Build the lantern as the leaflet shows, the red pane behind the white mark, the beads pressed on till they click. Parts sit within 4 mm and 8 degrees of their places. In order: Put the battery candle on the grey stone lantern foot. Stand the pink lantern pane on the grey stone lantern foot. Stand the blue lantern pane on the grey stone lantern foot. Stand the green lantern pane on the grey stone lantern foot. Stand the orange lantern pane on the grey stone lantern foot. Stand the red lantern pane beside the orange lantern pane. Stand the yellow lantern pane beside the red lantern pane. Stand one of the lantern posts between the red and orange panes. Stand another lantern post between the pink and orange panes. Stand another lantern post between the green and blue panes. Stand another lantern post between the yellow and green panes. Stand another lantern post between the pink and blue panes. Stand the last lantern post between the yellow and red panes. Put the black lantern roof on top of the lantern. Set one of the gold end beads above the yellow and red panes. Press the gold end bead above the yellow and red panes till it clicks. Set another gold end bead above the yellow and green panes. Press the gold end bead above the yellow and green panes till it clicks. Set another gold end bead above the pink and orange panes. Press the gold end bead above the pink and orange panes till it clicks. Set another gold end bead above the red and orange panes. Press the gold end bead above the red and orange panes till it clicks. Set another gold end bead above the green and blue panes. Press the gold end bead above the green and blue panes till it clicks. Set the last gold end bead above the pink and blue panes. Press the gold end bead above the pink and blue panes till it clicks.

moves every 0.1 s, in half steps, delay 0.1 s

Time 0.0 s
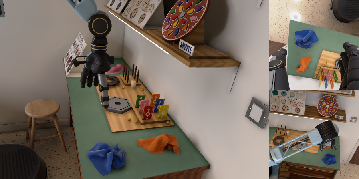C526 R474603454501600500450500587152t500408676i530590678m500590678r470590678e390454448

hold
B504500494
B515500481
R500500498 B530499462
B541498448
R502502498 B546498441
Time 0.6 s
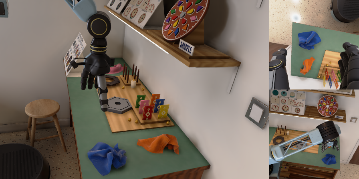C526 R476603443501600500458500591152t500408676i530590678m500590678r470590678e392454444

B545498444
B537498453
B524499469
hold
R499498504
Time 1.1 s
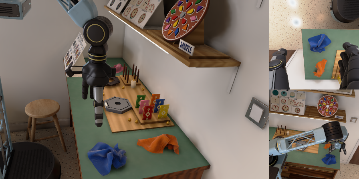C526 R478603426500600500471500596152t500408676i530590678m500590678r470590678e394454439

hold
hold
hold
hold
hold
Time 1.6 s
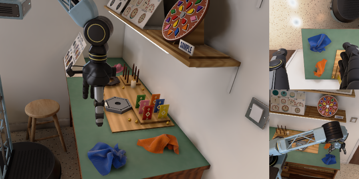C526 R478603427500600500471500596152t500408676i530590678m500590678r470590678e395454440

hold
hold
hold
hold
hold
Re496502501
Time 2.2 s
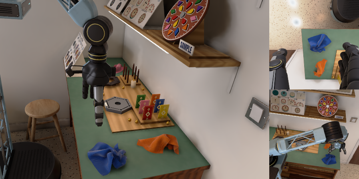C526 R477603427501600500471500596152t500408676i530590678m500590678r470590678e394454440

R500498500
Re495504503
Re495504503
Re493508504
Re493508504
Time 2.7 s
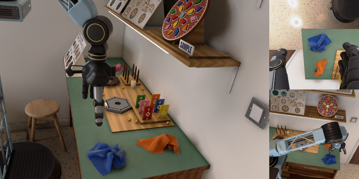C526 R477603427501600500471500596152t500408676i530590678m500590678r470590678e393455440

Re493510504
Re493508504
Re491510506
Re491512506
Re489514506
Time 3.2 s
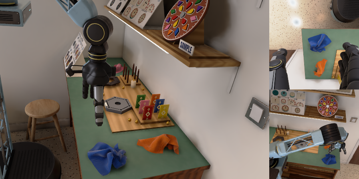C526 R478603427501600500471500596152t500408676i530590678m500590678r470590678e392457441

Re489512506
Re487516507
R500498500e487516507
Re487518507
Re487518509
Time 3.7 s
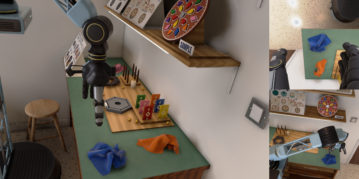C526 R477603427501600500471500596152t500408676i530590678m500590678r470590678e388461443

Re487520509
Re487520509
Re487520509
Re487522509
Re487522509
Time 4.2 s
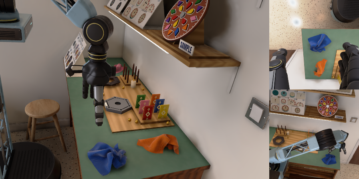C526 R477603427501600500471500596152t500408676i530590678m500590678r470590678e385466446

Re488522511
Re488522511
Re488524511
Re488524511
Re488524511
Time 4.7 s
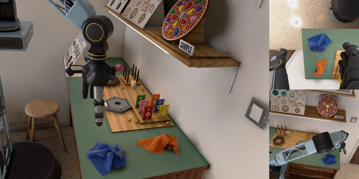C526 R477603427501600500471500596152t500408676i530590678m500590678r470590678e381472448

Re488524511
Re488524511
Re490526510
Re490526510
Re490526512
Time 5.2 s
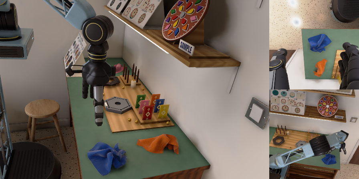C526 R477603427501600500471500596152t500408676i530590678m500590678r470590678e378478451

R500500500e490526512
Re490528512
Re490528512
Re490528512
Re490528512
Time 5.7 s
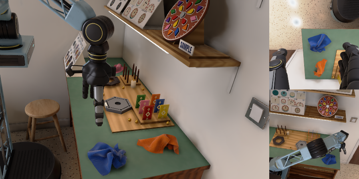C526 R478603427501600500471500596152t500408676i530590678m500590678r470590678e376483454

Re490530512
Re490532512
Re492532512
Re492532512
Re492532512
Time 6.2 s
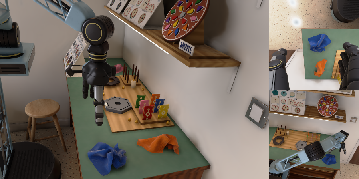C526 R477603427501600500471500596152t500408676i530590678m500590678r470590678e373492457

Re492532512
Re494532511
Re494532511
Re494532511
R500502500e496530511
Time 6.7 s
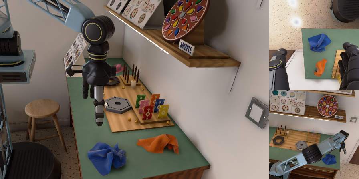C526 R477603427501600500471500596152t500408676i530590678m500590678r470590678e371500460

Re496526509
Re497524507
Re497522507
Re497520507
Re499518506
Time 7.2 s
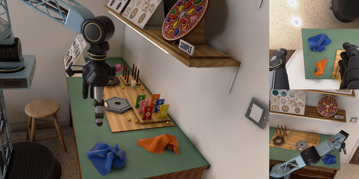C526 R478603427501600500471500596152t500408676i530590678m500590678r470590678e371505462

Re499516504
Re499516504
hold
Re498512502
hold
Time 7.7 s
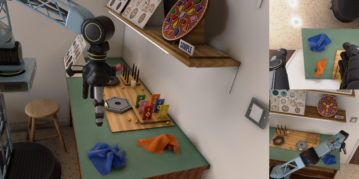C526 R478603427501600500471500596152t500408676i530590678m500590678r470590678e370509463

Re500510502
R500500500
hold
hold
hold
R500504500
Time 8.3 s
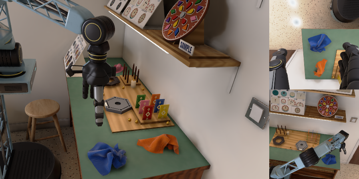C526 R478603427501600500471500596152t500408676i530590678m500590678r470590678e370510464

R500510500e500512500
R500520500e500524502
R500532500e500536502
R500542500e500542500
R498552500e500546498
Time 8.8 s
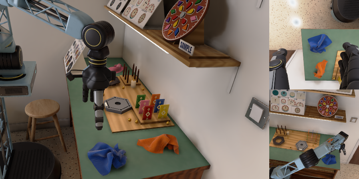C526 R478608427501600500471500596152t500408676i530590678m500590678r470590678e370515464

R498558500e500548498
R500552502e500548498
R500548502e502546500
R500542500e500544500
R500544500e500544500
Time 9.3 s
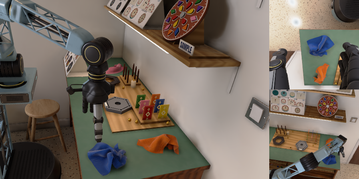C526 R477621427501600500471500596152t500408676i530590678m500590678r470590678e370526464

R500544500e500544500
R500544500e500544500
R500542500e500544500
R500544500e500544500
R500542500e500544500
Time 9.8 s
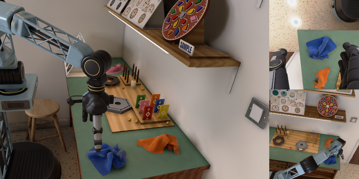C526 R478633427501600500471500596152t500408676i530590678m500590678r470590678e370540463

R498542502e500544500
R498542500e500544500
R500546500e500544500
R500544500e500544500
R500542502e500544500
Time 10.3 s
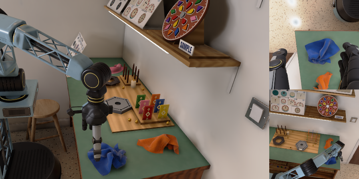C526 R478643427501600500471500596152t500408676i530590678m500590678r470590678e370549464

R500542500e500544502
R500538500e500544502
R500530500e498540502
R500516500e498524502
R500506500
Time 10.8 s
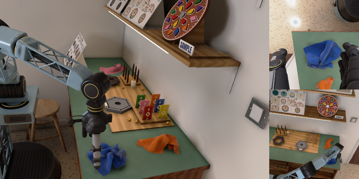C526 R477653427501600500471500596152t500408676i530590678m500590678r470590678e370560464

hold
hold
hold
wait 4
R500502500e500496498
Re501490496
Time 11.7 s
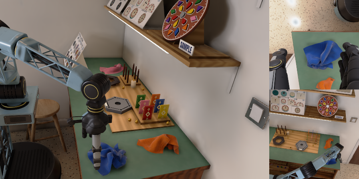C526 R478653427501600500471500596152t500408676i530590678m500590678r470590678e370561464

Re501486496
Re501486496
Re501484494
Re503480493
Re503478493
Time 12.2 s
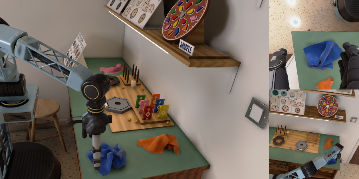C526 R478653427500600500471500596152t500408676i530590678m500590678r470590678e370558463

Re502478491
Re504476491
Re504472491
Re506472489
R498502500e506470489
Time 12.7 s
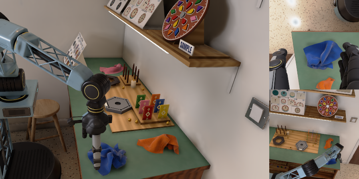C526 R478653427500600500471500596152t500408676i530590678m500590678r470590678e371552461

Re506470489
Re506470489
Re508470488
Re508470488
Re508470488
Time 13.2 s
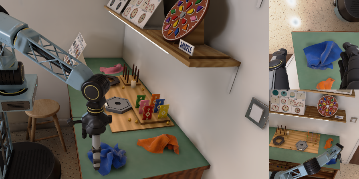C526 R477653427500600500471500596152t500408676i530590678m500590678r470590678e373544458

Re508472488
Re508472488
Re510472488
R500498502e510470488
Re510470488
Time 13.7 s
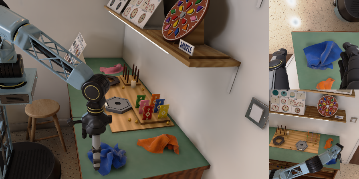C526 R477653427500600500471500596152t500408676i530590678m500590678r470590678e375537455

Re510472488
Re510474488
Re510474488
Re510474488
Re512474489
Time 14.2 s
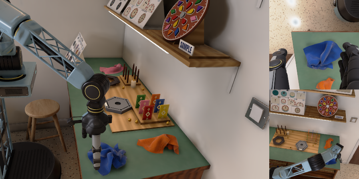C526 R477653427500600500471500596152t500408676i530590678m500590678r470590678e378530452

Re512474489
Re512474489
Re512476487
Re512476489
Re510476490
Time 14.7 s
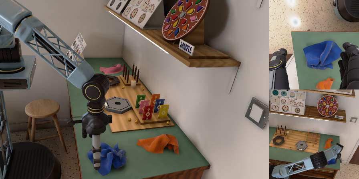C526 R478653427500600500471500596152t500408676i530590678m500590678r470590678e381524449

Re510478490
Re509482492
Re507484494
R500498502e505488495
Re505488495
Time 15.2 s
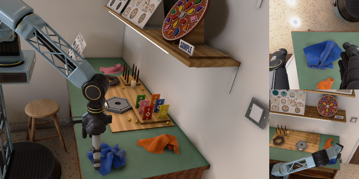C526 R478653427501600500471500596152t500408676i530590678m500590678r470590678e384519446

R498498500
Re504492499
hold
hold
hold
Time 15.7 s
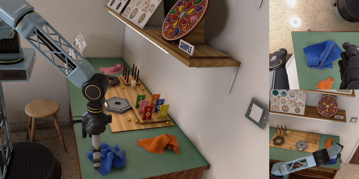C526 R477653427500600500471500596152t500408676i530590678m500590678r470590678e385517446

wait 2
Re489510484
Re478522470
Re472532463
Re472536463
Re472538465
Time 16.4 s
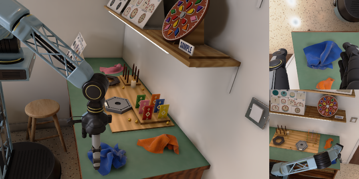C526 R477653427500600500471500596152t500408676i530590678m500590678r470590678e381520441

Re472540465
R500500500e472544465
Re475544466
Re475548466
Re475550466
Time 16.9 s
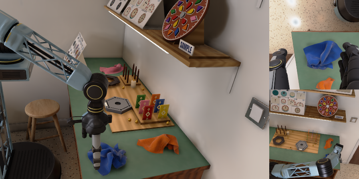C526 R477653427500600500471500596152t500408676i530590678m500590678r470590678e373533431

Re475552468
Re478554470
Re478558472
Re480560473
Re481562475
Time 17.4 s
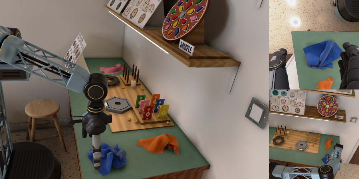C526 R477653427501600500471500596152t500408676i530590678m500590678r470590678e368544424

Re483564477
R500500502e485566478
Re488568480
Re488572482
Re491570486
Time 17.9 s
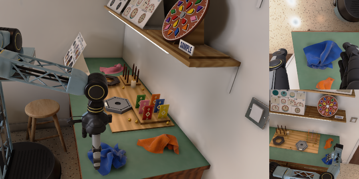C526 R477653427500600500471500596152t500408676i530590678m500590678r470590678e363564418

Re489570488
R500500500e494568491
Re494570493
Re499554496
hold
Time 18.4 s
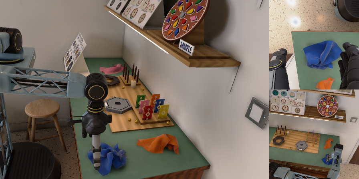C526 R477653427501600500471500596152t500408676i530590678m500590678r470590678e362581415

hold
hold
hold
Ri500502499r500502499
Ri500510495r500510495
Ri500520490r500520490
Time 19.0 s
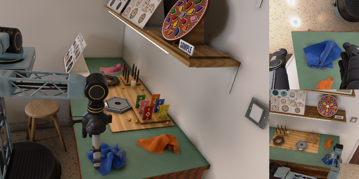C526 R477653427500600500471500596152t500408676i530591678m500590678r470591678e362581415

Ri500523487r500523487
Ri500524484r500524484
hold
Ri500510492r500510492
hold
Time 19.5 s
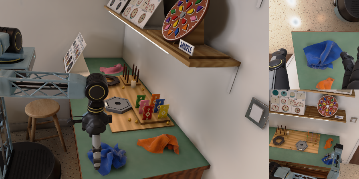C526 R477653427500600500471500596152t500407676i530622660m500590678r470622660e362581415

hold
Re498490500
Re500468502
Re501450504
Re501440506
Re508440509
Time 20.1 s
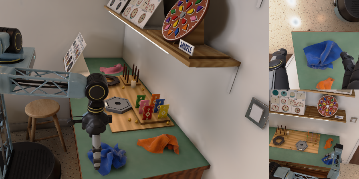C526 R477653427500600500471500596152t500407676i530624657m500590678r470624657e362576416

Re504440509
Re506442511
Re507442513
Re509444514
Re511446516
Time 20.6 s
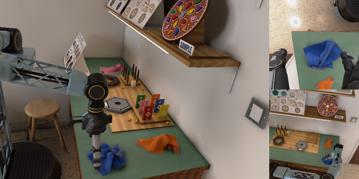C526 R477653427500600500471500596152t500407676i530624657m500590678r470624657e365558419

Re509446516
Re514448518
Re514448520
Re515450522
Re519452523
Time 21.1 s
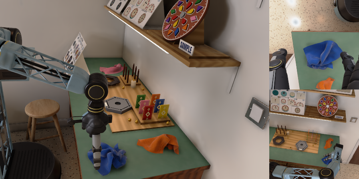C526 R477653427500600500471500596152t500407676i530624657m500590678r470624657e368545424

Re517454523
Re517456523
Re517456525
Re519458525
Re520460527
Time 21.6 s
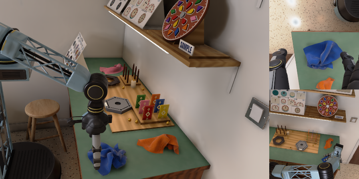C526 R478653427500600500471500596152t500407676i530624657m500590678r470624657e372536429

Re520462527
Re522464528
Re522464528
Re522466528
Re522468528
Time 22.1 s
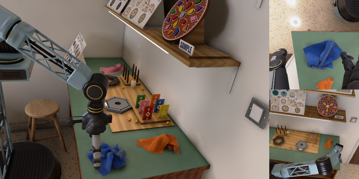C526 R478653427501600500471500596152t500407676i530624657m500590678r470624657e377526436

Re522470528
R498500500e522472528
R500496500t500503500m500497500e517476525
R498488500t500506500m500494500e505482515
R499480494501496496500t500509500m500491500
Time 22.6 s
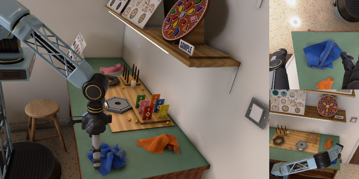C526 R477653427501600500471500596152t500408676i530624657m500589678r470624657e382519443

R494476481504488491500t500510500m500490500
R489478467509480484500t500510499m500490499
R485480456512476479500t500509499m500490499
R483482458511472475500t500507500m500490500
R489486474509472476500t500506500m500489500
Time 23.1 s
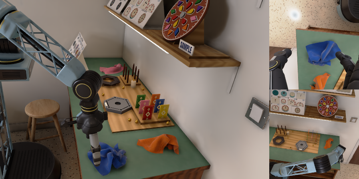C526 R476648421510599505460499592128t500423676i530624657m500574678r470624657e372520438

R497490505508472478500t500506500m500489500
R504492540506470480500t500507500m500488500
R510494569503468483500t500508500m500489500
R511496587501468485500t500508499m500488500
R515498597500470488500t500509500m500488500
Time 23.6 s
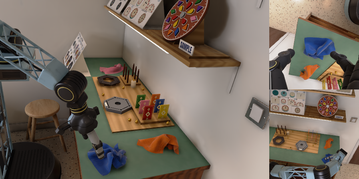C526 R476645425525596516437503578102t500431676i530624657m500557678r470624657e357525431

R516500599500472490500t500509500m500488500
R518500600498474492500t500509500m500489500
R520500600499476494500t500510500m500495500
R518500600499476494500t500510500m500495500
R518500598499476494500t500509500m500496500
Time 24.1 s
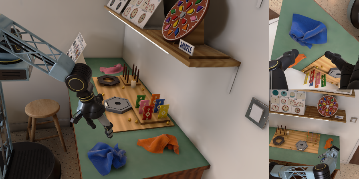C526 R481645453528594521420511559072t500445676i530624657m500541678r470624657e361524432

R516500599499478496500t500510500m500496500
R518500598499480496500t500511500
R520500598497480496500t500503499m500494499
R518500598497480496500t500515497i500496504m500474493r500496504
R520502600497480496500t500502500i500501499m500501500r500501499
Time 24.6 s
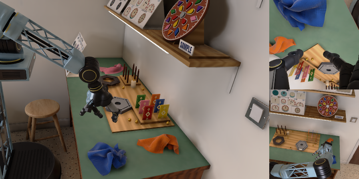C526 R485645475527593524411515544056t500457676i530624657m500536678r470624657e369522436

R518502598498480498500t500503500i500501499m500502501r500501499
R518502598498480498500t500499501m500514503
R518502598498480498500
R518502598498480498500
R520502598498482498500
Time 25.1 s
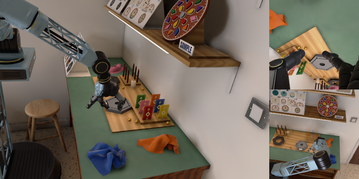C526 R489646501525593526405517527050t500461676i530625657m500535678r470625657e383519443

R520502598498482498500
R520504598498482500500
R520504598498482500500
R520504598498484500500
R520504600496484503500
